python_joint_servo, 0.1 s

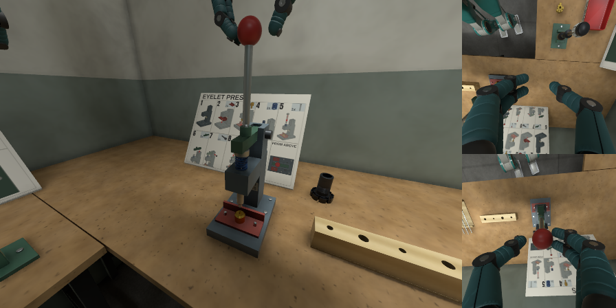R joints 134 36 -83 83 117 -92 2, 454 36 360, 0 -1 -100, 28 96 -1, 40, tips 0 -29 145, 12 28 146, -12 28 147. L joints 88 107 -43 128 118 -98 -55, 337 328 339, 1 -2 -100, 25 97 -1, 33, tips 0 25 145, 12 -24 147, -12 -25 147. Torso joints 433. Base. Head 11 23. Camera 194 18 282, 90 17 -39, 19 -98 0
right.servo_j([2.342, 0.634, -1.453, 1.453, 2.045, -1.605, 0.028])
right.gripper.move(0.040)
right.move_thumb(0.000, -0.029, 0.145)
right.move_index(0.012, 0.028, 0.146)
right.move_middle(-0.012, 0.028, 0.147)
left.servo_j([1.540, 1.864, -0.747, 2.230, 2.066, -1.703, -0.958])
left.gripper.move(0.033)
left.move_thumb(0.000, 0.025, 0.145)
left.move_index(0.012, -0.024, 0.147)
left.move_middle(-0.012, -0.025, 0.147)
torso.move(0.433)
base.move(0.000, 0.000, 0.000)
head.move(0.191, 0.401)

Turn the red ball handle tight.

right.servo_j([2.331, 0.631, -1.429, 1.447, 2.023, -1.622, -0.481])
left.servo_j([1.544, 1.865, -0.744, 2.228, 2.068, -1.706, -0.958])
left.move_thumb(0.000, 0.026, 0.145)
left.move_index(0.012, -0.024, 0.146)
torso.move(0.431)
